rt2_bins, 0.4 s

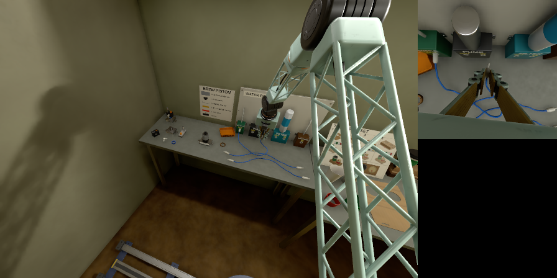R 944 138 843, 28 -5 -96, -13 -99 1, 13. Base. Camera 58 237 1588, 68 23 -69, 32 -95 0

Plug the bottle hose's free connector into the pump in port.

0 137 136 118 127 128 147 255 128 128 128
